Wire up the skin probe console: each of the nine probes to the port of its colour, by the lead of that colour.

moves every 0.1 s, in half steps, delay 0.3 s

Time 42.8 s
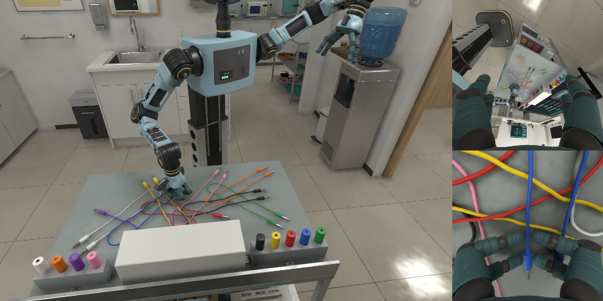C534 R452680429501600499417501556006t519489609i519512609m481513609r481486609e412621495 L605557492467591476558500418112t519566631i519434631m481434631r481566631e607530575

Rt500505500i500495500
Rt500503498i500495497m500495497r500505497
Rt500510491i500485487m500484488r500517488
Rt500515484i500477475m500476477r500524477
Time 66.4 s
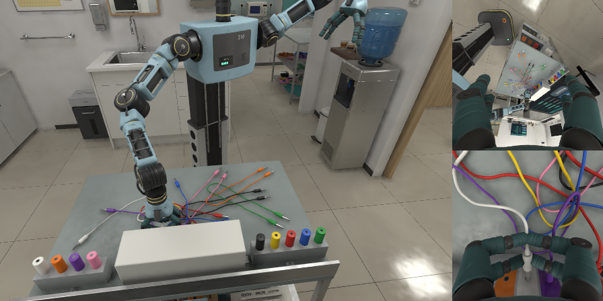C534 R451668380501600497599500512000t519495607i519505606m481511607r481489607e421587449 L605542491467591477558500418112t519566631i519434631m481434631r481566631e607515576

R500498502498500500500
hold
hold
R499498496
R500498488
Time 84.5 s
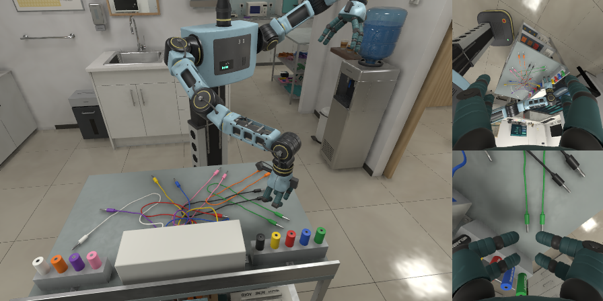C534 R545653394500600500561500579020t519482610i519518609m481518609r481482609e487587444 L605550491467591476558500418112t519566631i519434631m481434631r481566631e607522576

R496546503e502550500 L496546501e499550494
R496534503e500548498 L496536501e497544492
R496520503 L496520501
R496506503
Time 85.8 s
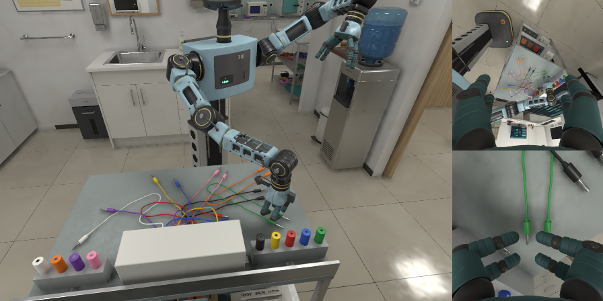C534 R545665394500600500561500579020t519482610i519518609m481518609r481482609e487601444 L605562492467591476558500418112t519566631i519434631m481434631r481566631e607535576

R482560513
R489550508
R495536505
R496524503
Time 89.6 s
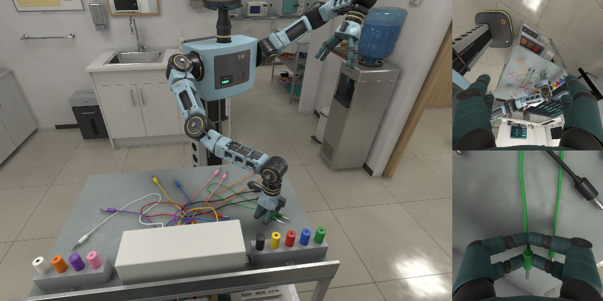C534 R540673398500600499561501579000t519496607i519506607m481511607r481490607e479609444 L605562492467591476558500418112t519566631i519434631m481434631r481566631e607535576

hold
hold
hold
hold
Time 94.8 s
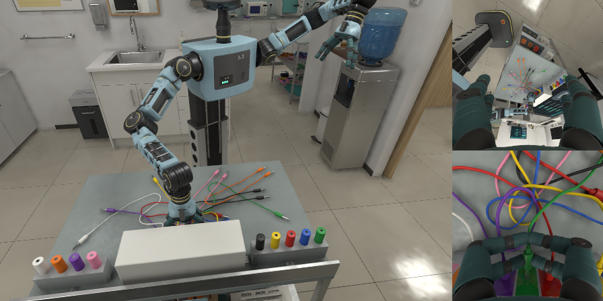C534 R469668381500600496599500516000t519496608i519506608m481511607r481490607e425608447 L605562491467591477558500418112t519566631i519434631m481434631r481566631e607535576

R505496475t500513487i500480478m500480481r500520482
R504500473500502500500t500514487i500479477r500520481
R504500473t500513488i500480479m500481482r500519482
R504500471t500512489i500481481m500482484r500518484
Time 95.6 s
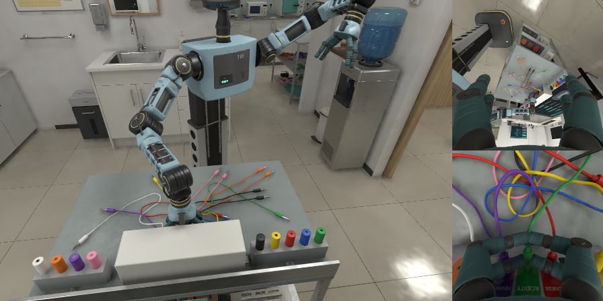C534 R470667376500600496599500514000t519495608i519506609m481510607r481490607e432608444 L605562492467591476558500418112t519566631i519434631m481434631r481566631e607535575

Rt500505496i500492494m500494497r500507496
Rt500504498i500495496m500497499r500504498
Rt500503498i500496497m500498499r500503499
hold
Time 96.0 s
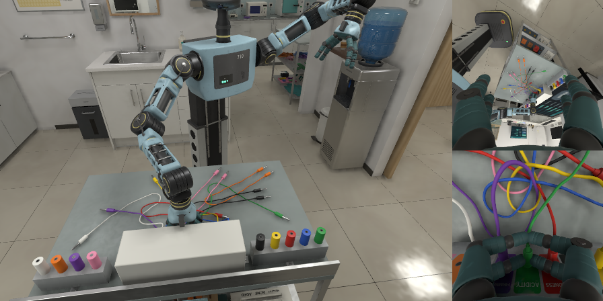C534 R470667375500600496599500514000t519495609i519507609m481510607r481489607e432608443 L605562493467591476558500418112t519566631i519434631m481434631r481566631e607535575

hold
hold
R500504498
Rt500498499i500499497m500500501r500501499
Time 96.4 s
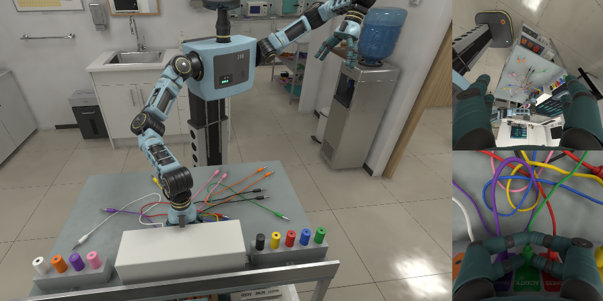C534 R470667374500600496599500514000t519496609i519507610m481511607r481488608e433608443 L605562492467591476558500418112t519566631i519434631m481434631r481566631e607535575

R500504498t500492500i500506499m500504501r500497501
Rt500487501i500510500m500507502r500494502
Rt500488501i500511500r500494501
Ri500507500m500507502r500494501
R499502506t500497500i500503500
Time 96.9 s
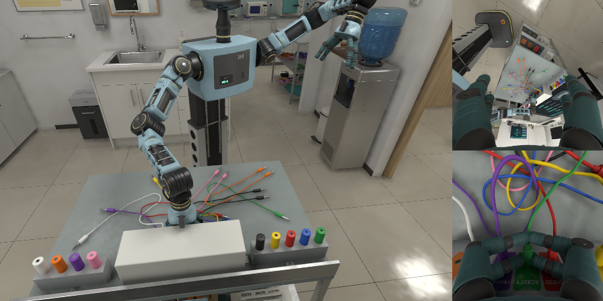C534 R470667374500600496599500514002t519491608i519509608m481513608r481487608e433608443 L605562492467591476558500418112t519566631i519434631m481434631r481566631e607535575

R497500510m500506502r500495501
R498500512m500505502
R498500514m500505503r500497502
R498500516500500500500r500497502
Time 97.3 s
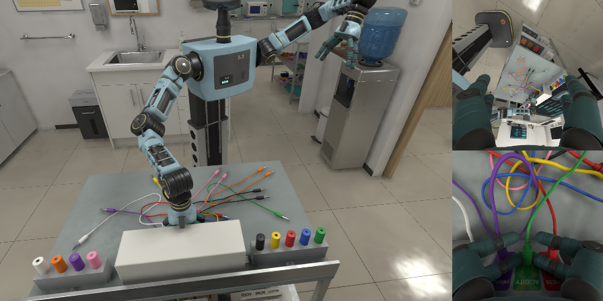C534 R470667374500600496599500514020t519482609i519518609m481516608r481483608e432608443 L605562492467591476558500418112t519566631i519434631m481434631r481566631e607535576

R498500516
Rr500498502
hold
Rr500499501
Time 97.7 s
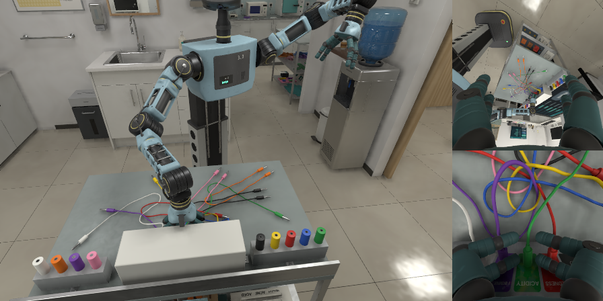C534 R470667376500600496599500514020t519482609i519518609m481519609r481481609e430608444 L605562491467591477558500418112t519566631i519434631m481434631r481566631e607535576

Rm500502502r500500501
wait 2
Rt500505500i500495500m500496500r500505500
Rm500495500r500505500
Rt500505500i500495500m500495500r500506500
Rt500505500i500495500m500495500r500506499
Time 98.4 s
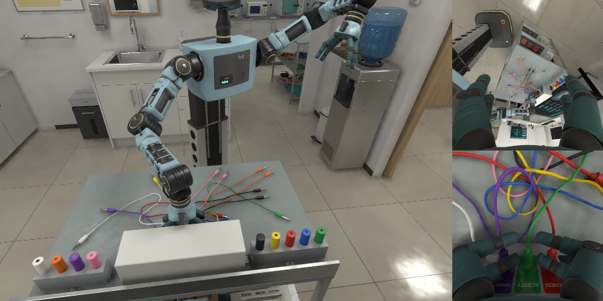C534 R469666377501600496599500514019t519482609i519517609m481519609r481481610e429608445 L605562491467591477558500418112t519566631i519434631m481434631r481566631e607535576

Rt500505500i500495500m500495500r500505500
Rt500505500i500495500m500495500r500500499
Rt500505500i500495500m500501500
Rt500505500i500495500m500501499r500499499
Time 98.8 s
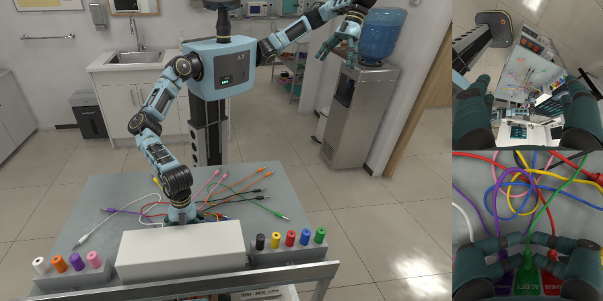C534 R470667377500600496599500514007t519488609i519512609m481514609r481487610e429608445 L605562491467591477558500418112t519566631i519434631m481434631r481566631e607535576

Rt500505500i500495500
Rt500505500i500495500
Rt500506499i500494499
Rt500504498i500495498
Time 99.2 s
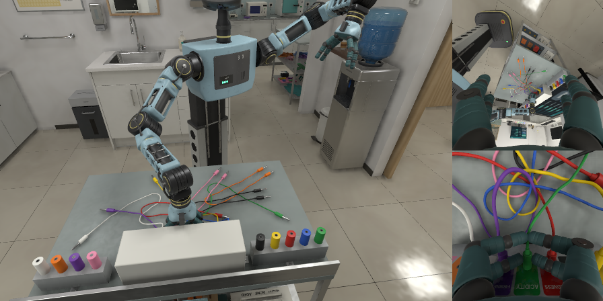C534 R470667377500600496599500514000t519494611i519507611m481513609r481486609e430608445 L605562491467591477558500418112t519566631i519434631m481434631r481566631e607535576

Rt500508492i500487489m500489493r500511493
Rt500515485i500478477m500480483r500521483
Rt500518479i500474467m500476475r500525474
Rt500517482i500476471m500480480r500521479
Rt500516483i500476472m500480481r500520480
hold
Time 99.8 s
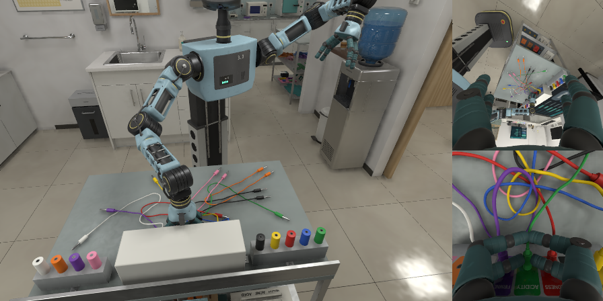C534 R470667377500600496599500514000t519495610i519507611m481510607r481489608e430608445 L605562491467591477558500418112t519566631i519434631m481434631r481566631e607535576

Rt500517483i500476471m500480480r500520479
R500500500t500517482m500479479r500521478
R499500496i500475470
R501500494t500517481i500475469m500479478r500521477
R501500492m500478477
R501500490t500518481
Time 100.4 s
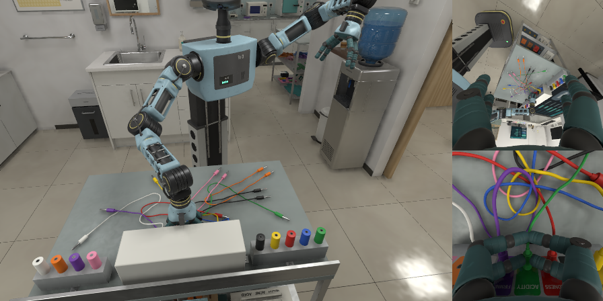C534 R470667377500600496599500514000t519496610i519507611m481510607r481490607e430608445 L605562491467591477558500418112t519566631i519434631m481434631r481566631e607535576

R500498488
R500498486
Ri500475468r500522476
R500500486
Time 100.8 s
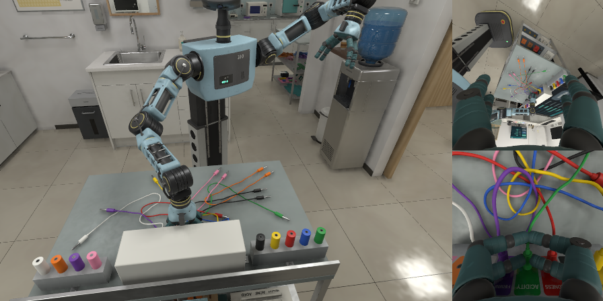C534 R470667377500600496599500514000t519496610i519507611m481510607r481490607e431608444 L605562492467591476558500418112t519566631i519434631m481434631r481566631e607535575

hold
hold
hold
R501500492t500515483i500477472m500480480r500520479
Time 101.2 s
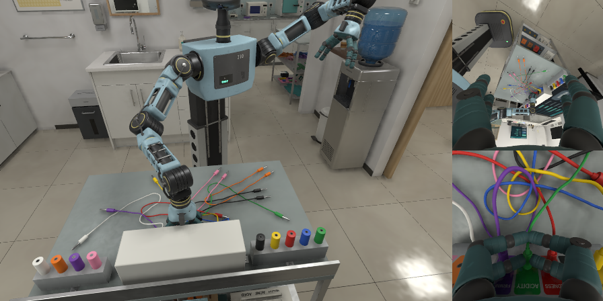C534 R470667376500600496599500514000t519496610i519507611m481510607r481490607e431608444 L605562492467591476558500418112t519566631i519434631m481434631r481566631e607535575

R500500498t500504492i500489486m500490491r500510491
Rt500489498i500507496m500505500r500496499
Rt500484500i500514499m500511502r500490502
Rt500483502i500517501m500512503r500489502
R500498502t500491501i500511502m500511502r500489502
R499488508m500507502r500494501
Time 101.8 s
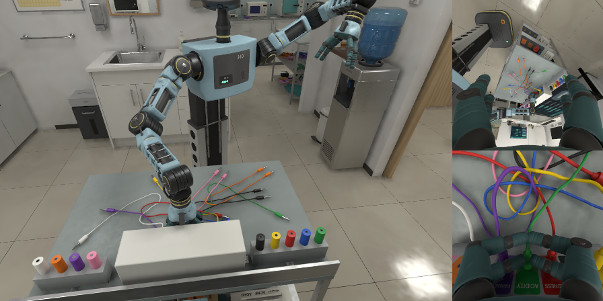C534 R470667376500600495599500514000t519491607i519508607m481511607r481488607e430608444 L605562492467591476558500418112t519566631i519434631m481434631r481566631e607535575

R499480510t500501500m500506502
R497472510r500498501
R497464508m500500501r500501500
R498450512m500498500r500502500
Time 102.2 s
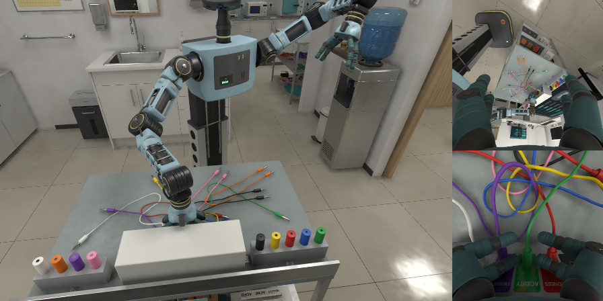C534 R470666376500600496599500514026t519479609i519521609m481520608r481479608e430608444 L605562491467591477558500418112t519566631i519434631m481434631r481566631e607535576

R498434516
R497418521
R497410521
R497420519
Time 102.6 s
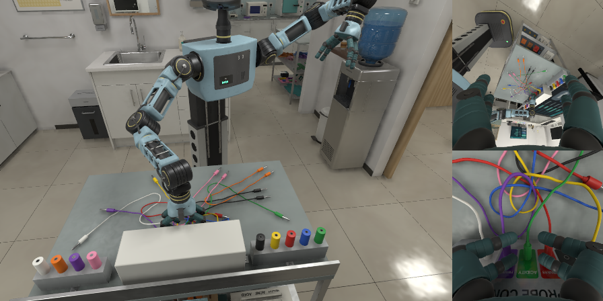C534 R470661377500600496599500514025t519480609i519521609m481523610r481478609e428606444 L605562491467591477558500418112t519566631i519434631m481434631r481566631e607535576

R498438516
R497462510
hold
hold
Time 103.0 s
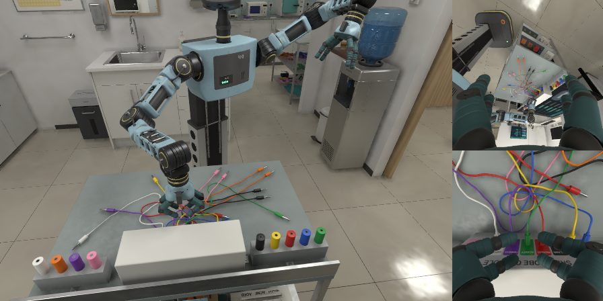C534 R469647380500600495599500514025t519480609i519521609m481521610r481479609e424602444 L605562491467591477558500418112t519566631i519434631m481434631r481566631e607535576

hold
hold
R501482508500494500500t500502499i500498499m500497498r500503499
R508468515500486500500t500506496i500491495m500490494r500509495
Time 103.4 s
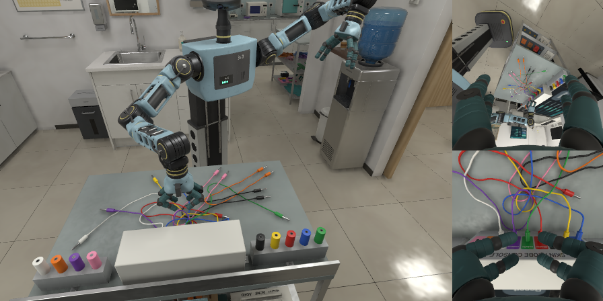C534 R469642381500600496599500514025t519480609i519521609m481521610r481479609e423601444 L605562491467591477558500418112t519566631i519434631m481434631r481566631e607535576

R531468536500464500500t500503499i500496498m500495498r500504498
R561482558502442502500t500507496i500489494m500489494r500510494
R590500579502424502500t500498502i500502503m500503503r500497503
R610510592502418502500e529510490
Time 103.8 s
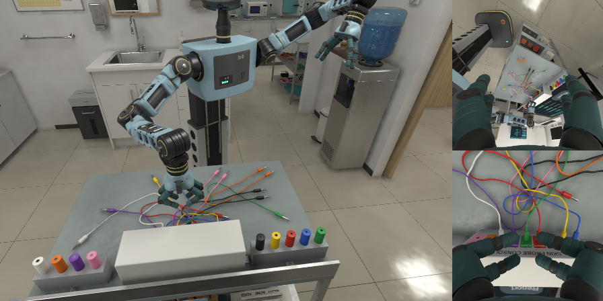C534 R470639382501600496598500519018t519483607i519517607m481516607r481484607e423600444 L605562491467591477558500418112t519566631i519434631m481434631r481566631e607535576

R619520599502418502500e542514486
R623524600502420502500r500497502
R623530600502422502500
R623532598502424500500
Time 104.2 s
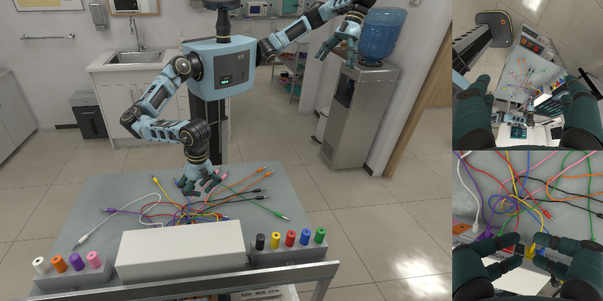C534 R485639395500600497582502557017t519483608i519516608m481516608r481484608e425601443 L605562491467591477558500418112t519566631i519434631m481434631r481566631e607535576

R621536598502424500500
R621540598502424500500
R618544597502422500500
R614550593502420500500
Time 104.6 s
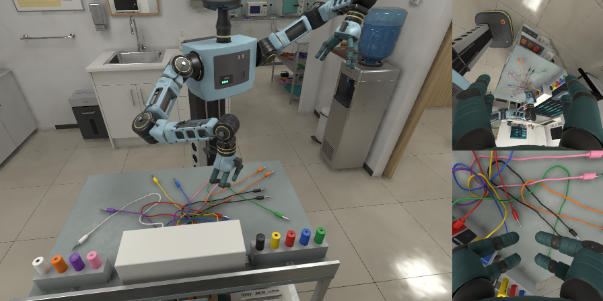C534 R508645414500600498543502590020t519482609i519517609m481518609r481482609e438607441 L605562491467591477558500418112t519566631i519434631m481434631r481566631e607535576

R602558583504420499500
R586566569504424497500
R555566545502444498500
R526560525500468498500
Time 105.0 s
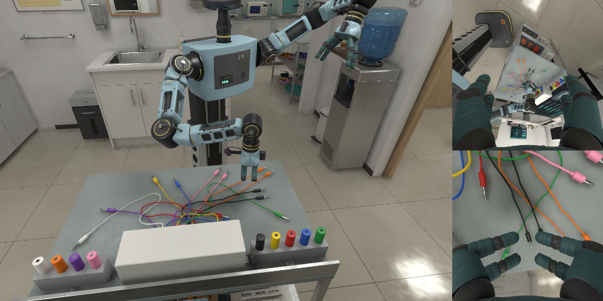C534 R528654429499600499498501600020t519482609i519518609m481518609r481482609e454612441 L605562491467591477558500418112t519566631i519434631m481434631r481566631e607535576

R505540509500486498500
R498522502
hold
hold
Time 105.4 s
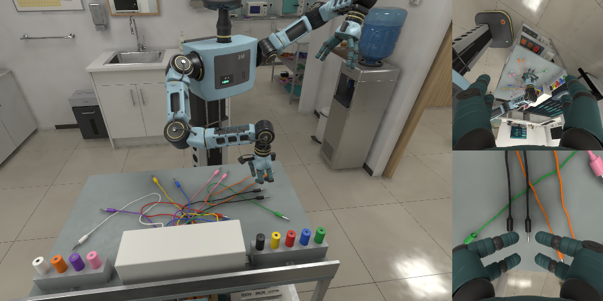C534 R535664435499600500472500596020t519482609i519518609m481518609r481482609e460615444 L605562492467591476558500418112t519566631i519434631m481434631r481566631e607535576

hold
hold
hold
hold
R496498501
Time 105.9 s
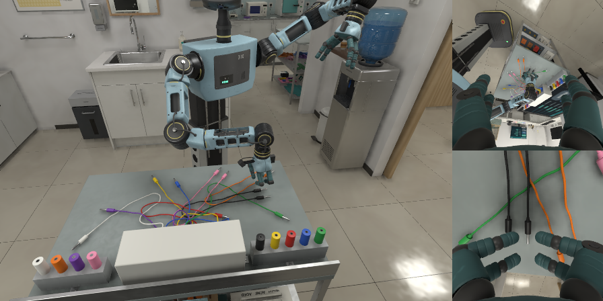C534 R535665435500600500472500596020t519482609i519518609m481518609r481482609e459615444 L605562492467591476558500418112t519566631i519434631m481434631r481566631e607535576

hold
hold
R498500500
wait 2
R490514499
R479532497500502500500
R469552494
R467562492
R471562494498502500500
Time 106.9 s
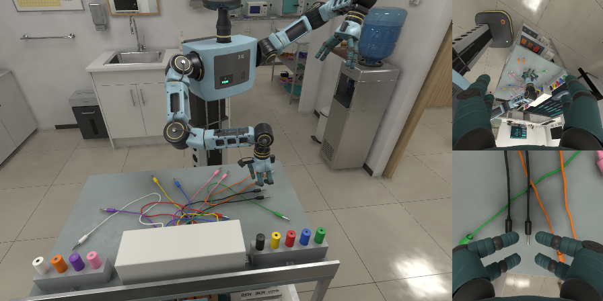C534 R535666435500600500472500596020t519482609i519518609m481518609r481482609e459615444 L605562492467591476558500418112t519566631i519434631m481434631r481566631e607535576

R481552497
R490538499
R496526499
R498514500
